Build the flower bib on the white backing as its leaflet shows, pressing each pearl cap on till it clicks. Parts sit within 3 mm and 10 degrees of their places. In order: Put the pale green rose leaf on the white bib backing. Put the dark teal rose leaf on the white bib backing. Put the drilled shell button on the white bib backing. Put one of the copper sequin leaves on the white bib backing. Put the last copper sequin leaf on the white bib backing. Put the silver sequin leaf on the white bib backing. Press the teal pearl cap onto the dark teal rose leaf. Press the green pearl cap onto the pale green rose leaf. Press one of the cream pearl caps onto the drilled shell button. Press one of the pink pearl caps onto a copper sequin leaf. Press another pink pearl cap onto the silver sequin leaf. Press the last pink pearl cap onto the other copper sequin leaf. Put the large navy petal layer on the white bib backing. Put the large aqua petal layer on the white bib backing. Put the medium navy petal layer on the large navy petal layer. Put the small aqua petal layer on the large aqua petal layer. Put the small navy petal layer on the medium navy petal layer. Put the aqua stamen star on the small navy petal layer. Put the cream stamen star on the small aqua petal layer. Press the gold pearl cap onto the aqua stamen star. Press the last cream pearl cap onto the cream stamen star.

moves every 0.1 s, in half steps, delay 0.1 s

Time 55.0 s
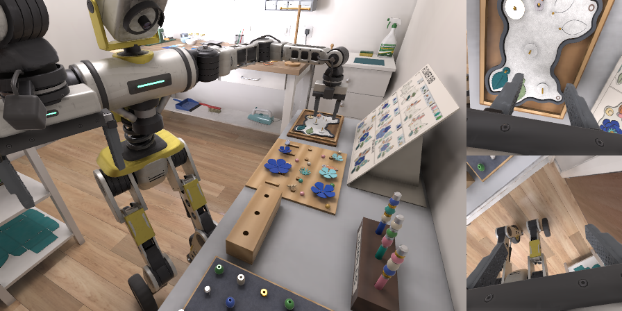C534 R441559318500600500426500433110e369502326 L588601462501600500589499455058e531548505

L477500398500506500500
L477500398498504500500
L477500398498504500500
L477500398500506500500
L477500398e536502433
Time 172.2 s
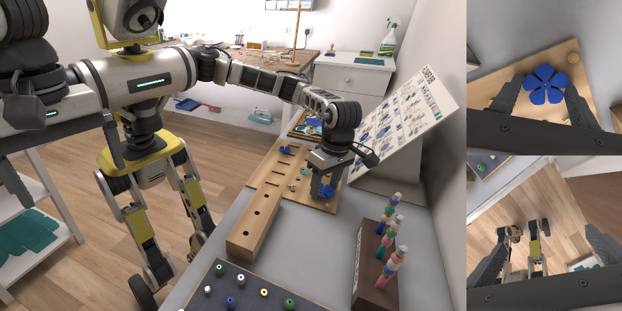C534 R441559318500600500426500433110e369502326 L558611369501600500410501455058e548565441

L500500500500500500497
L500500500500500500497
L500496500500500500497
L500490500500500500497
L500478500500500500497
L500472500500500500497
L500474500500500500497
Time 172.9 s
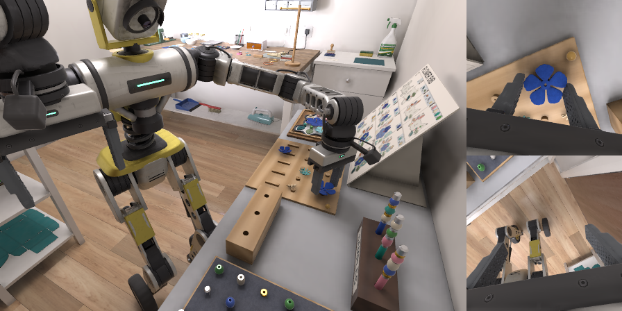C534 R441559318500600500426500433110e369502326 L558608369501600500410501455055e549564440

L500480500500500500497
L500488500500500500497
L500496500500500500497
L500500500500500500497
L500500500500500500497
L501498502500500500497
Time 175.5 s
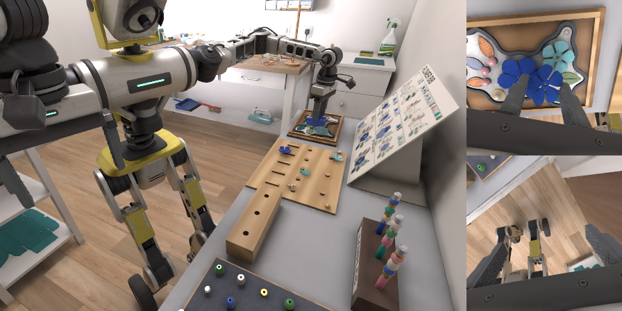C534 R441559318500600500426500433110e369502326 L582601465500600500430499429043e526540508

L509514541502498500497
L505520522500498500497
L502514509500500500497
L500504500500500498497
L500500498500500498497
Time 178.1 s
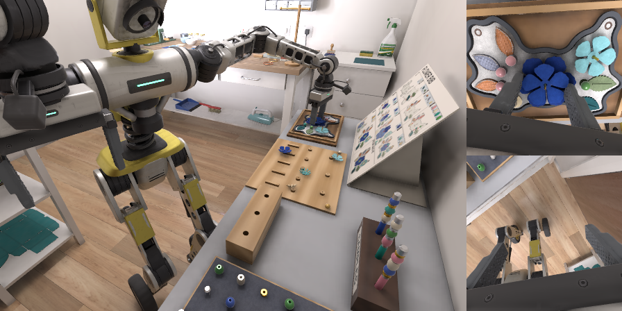C534 R441559318500600500426500433110e369502326 L585609473500600500431500428059e525539510

L500500500500500500505
hold
L500496500
L499478498500504500500
L500462490500514502497e502510500
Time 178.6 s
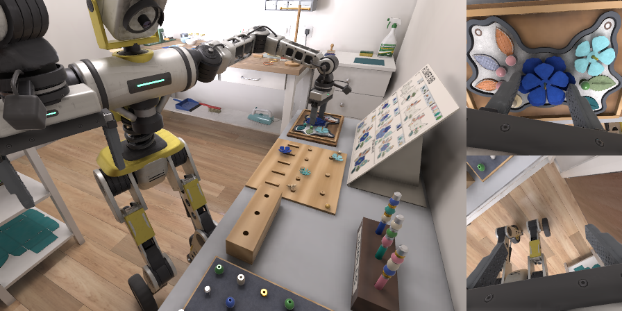C534 R441559318500600500426500433110e369502326 L585609472500600500430500428064e525539510

L501462469501534504500
L502472449501554504497
L502484441501564504500
L502492441501568506497
L501498445499568506500
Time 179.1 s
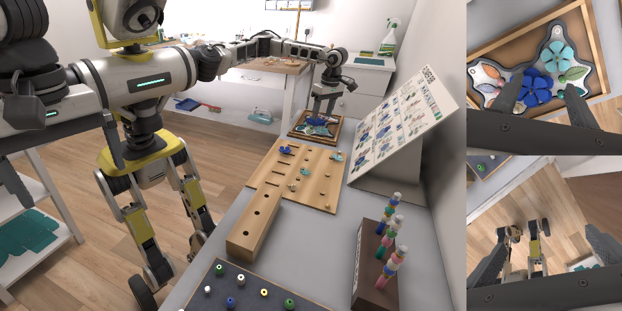C534 R441559318500600500426500433110e369501326 L585601461497600501407497464055e529543506

L500500447499566506497
L501500451499566506500
L501500451496566507497
L501500453496566507500
L500500455496568507497
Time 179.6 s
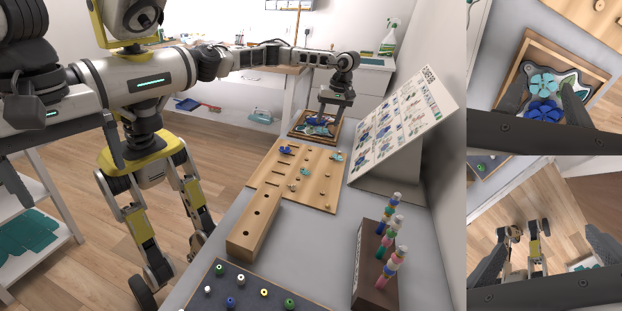C534 R441559318500600500426500433110e369502326 L585601447491600503404491528049e537549497

L500502455494568507500
L501500453494566507497
L501500453494566507500
L501500453494566509500
L501500453492566508500
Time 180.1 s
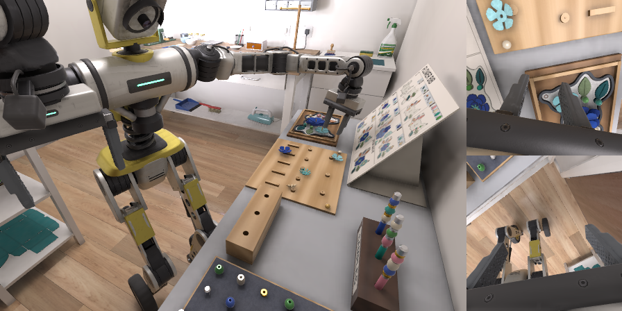C534 R441559318500600500426500433110e369502326 L585601434487599505441488580043e544555486

L501500451492566508500
L500500449492566508500e518502449
L500500447490566508497
L501502445490564508500
L501506445492562508500
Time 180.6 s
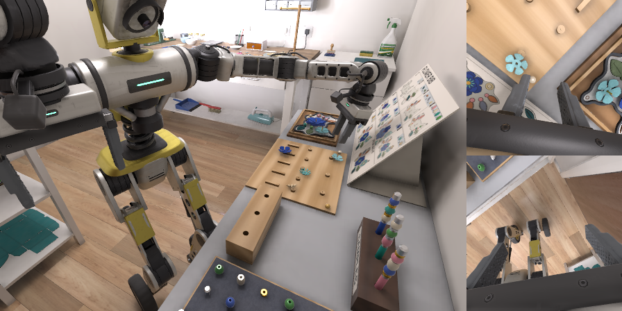C534 R441559318500600500426500433110e369501326 L586601420482598507501493600040e548557472

L500510449492554508500
L498516458492544506500
L495522476495528505500
L496524493496514501500
L496516499498506500500
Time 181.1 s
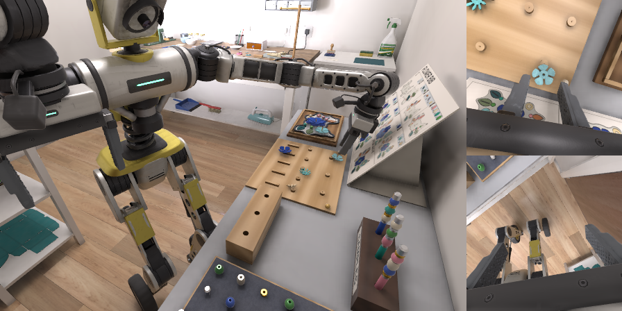C534 R441559318500600500426500433110e369501326 L585605409479597508540501592040e550559460

L498506500
hold
L500500500
L500502502
L498510501500500502500
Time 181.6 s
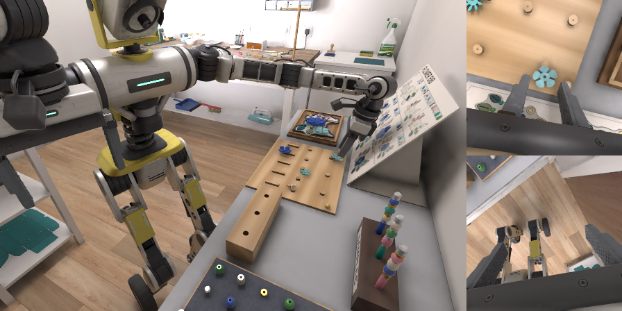C534 R441559318500600500426500433110e369501326 L585606409479598508542501591040e550560460

L495520503
L493524503498500501500
L495522503
L498516501
L498512501
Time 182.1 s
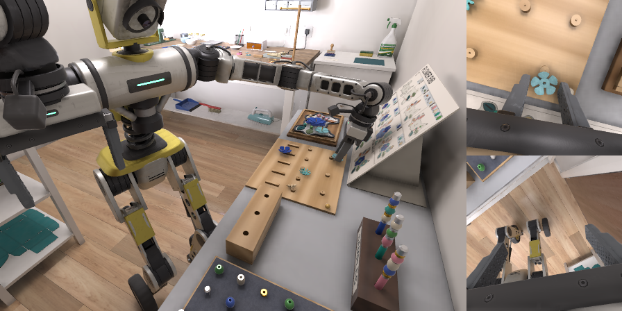C534 R441559318500600500426500433110e369501326 L583612410478597507542503591040e550561462

hold
L500502500
L500500500500502500497
hold
L500500500500500500497
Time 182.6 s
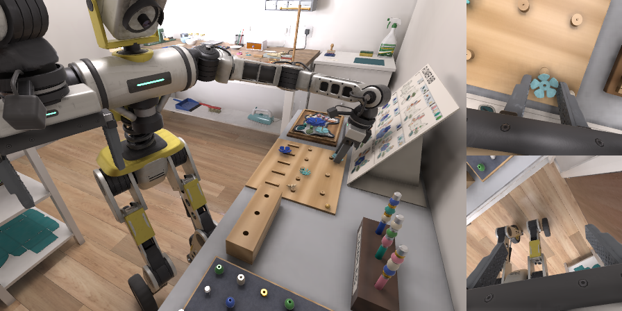C534 R441559318500600500426500433110e369501326 L583613410478597507542503591037e550562462

hold
L500500500500500500497
hold
L500498500500500500497
L502494499500500500497
L502490499500500500497
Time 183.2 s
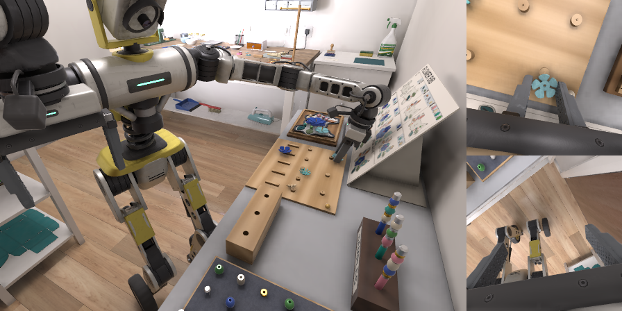C534 R441559318500600500426500433110e369501326 L583613410478597507542503591033e550562462

L502482499500500500497
L502474500500500500497
L502474500500500500497
L500478500500500500497
L500488500500500500497
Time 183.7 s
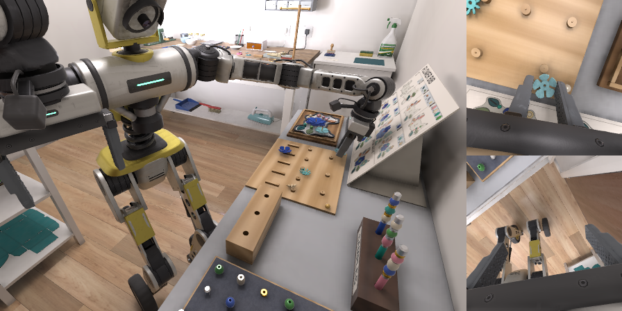C534 R441559318500600500426500433110e369501326 L584607410478597507542503591031e550560462

L500496500500500500497
L500500500500500500497
L500500500500500500497
L500498502500498500497
L501484515500494498497
L500470533501488494497
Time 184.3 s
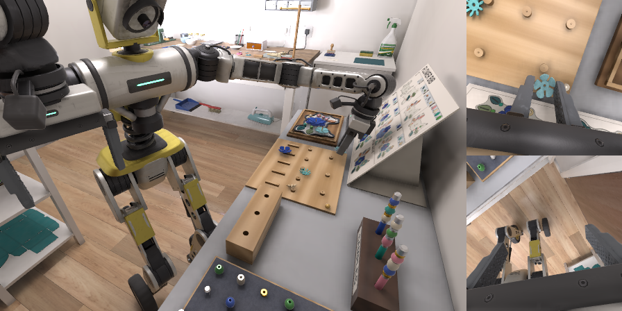C534 R441559318500600500426500433110e369501326 L584605410478597507541503591028e550560462

L501474564502476492497
L502488589501468488497
L503496601501462486497
L503500601501458486497
L502500597499460487497
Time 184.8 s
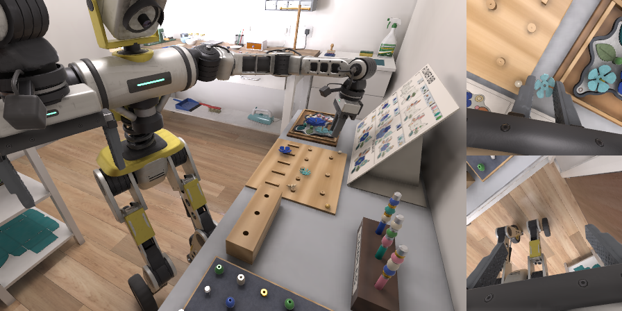C534 R441559318500600500426500433110e369501326 L584601429487599504518498598026e545555482

L503502593498464489497
L502508579498472491497
L502514562497480493497
L501520537499488496497
L500524516500496498497
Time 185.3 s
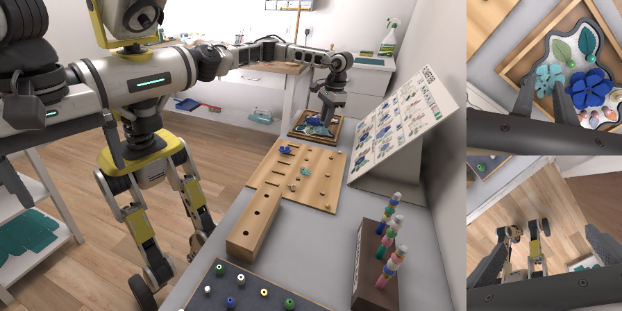C534 R441559318500600500426500433110e369501326 L585603453496600500487500599025e534546501

L499516504
L500504502500500500497
L500500500
L500500500500500500497
hold
L500502498500500500497
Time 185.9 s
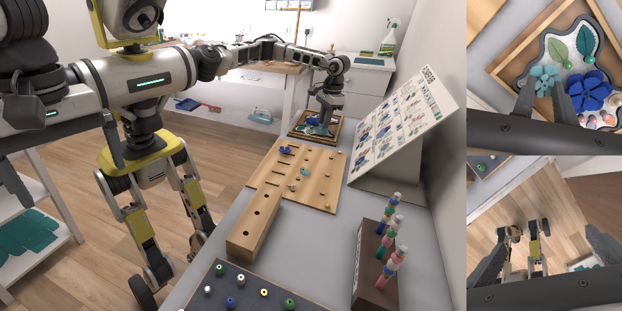C534 R441559318500600500426500433110e369501326 L585606454497600500486500599024e533545503

L500504498
L500506498500500500497
hold
L500504500
L500504500500500500497
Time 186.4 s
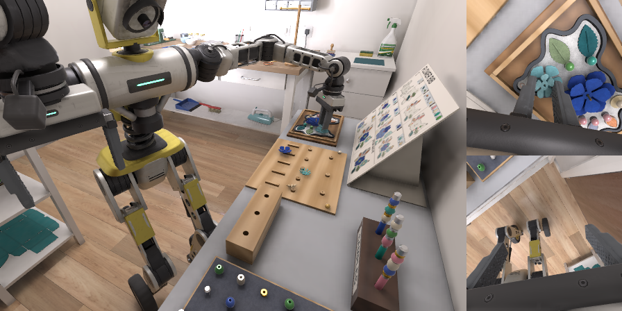C534 R441559318500600500426500433110e369501326 L585607454497600500486500599023e533545502

L500506500
L500506500
L500510500
L500512498
L500514498
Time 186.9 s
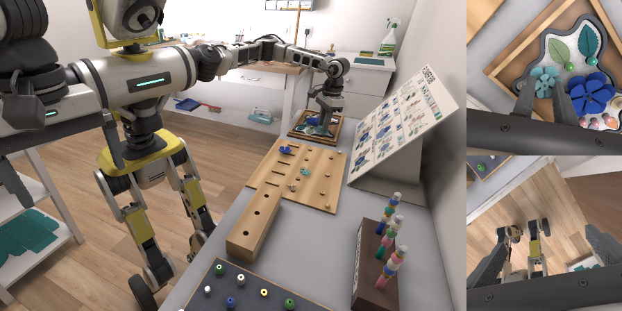C534 R441559318500600500426500433110e369501326 L585608454497600500486500599025e533545502

L500508498
L500504500500500500497
hold
L500500500500500500497
hold
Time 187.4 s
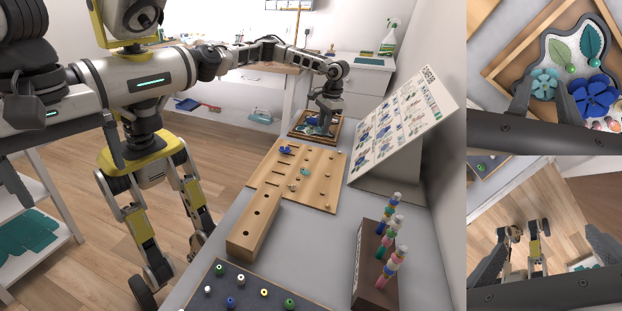C534 R441559318500600500426500433110e369501326 L585609454497600500486500599032e533546502

hold
L500500500500500500497
hold
hold
L500500500500500500510
L500500500500500500505
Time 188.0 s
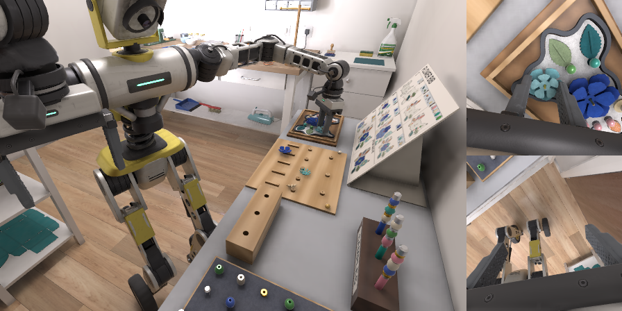C534 R441559318500600500426500433110e369501326 L585609454497600500486500599045e533546502

L500488498
L497468497
L477460482500496500511
L451464462500490500500
L431474445500484500500
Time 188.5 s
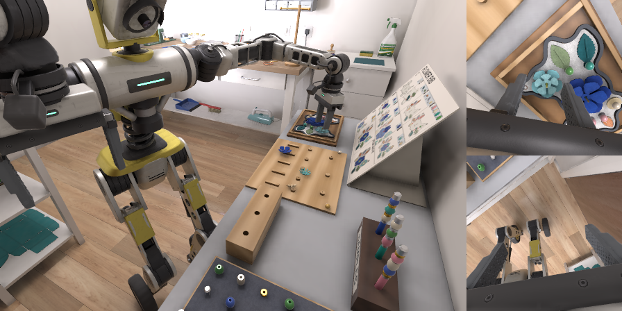C534 R441559318500600500426500433110e369501326 L581603451497600500483500599051e533545503

L421488436500482498500
L417498433500480498500
L417502433500480500500
L419502436500480500500
L420500438500480500500
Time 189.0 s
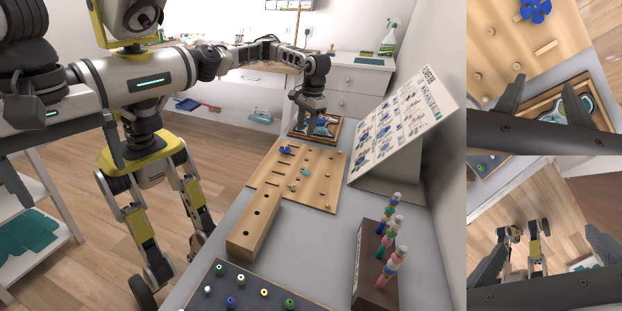C534 R441559318500600500426500433110e369501326 L559601433499600500466500594051e534546502

L429502442500484500500
L442506451500488500500
L457512465500492500500
L476520482500496500500
L490520491
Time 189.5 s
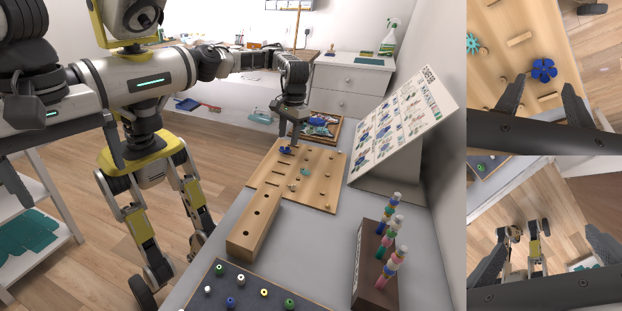C534 R441559318500600500426500433110e369501326 L543603421500600500455500590051e540552493

hold
hold
hold
L500512502500498500500
L500524502
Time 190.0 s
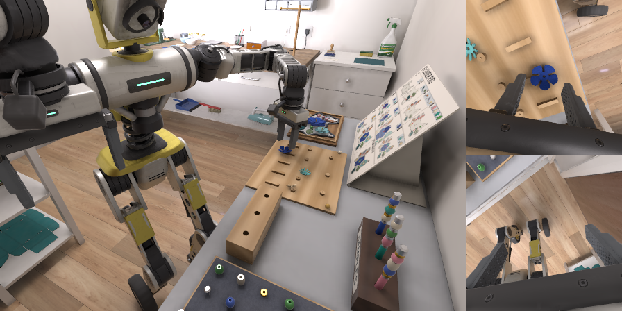C534 R441559318500600500426500433110e369501326 L542605420500600500455500589051e540553492

L500526500
L500522500
L500518500
L500512500
hold
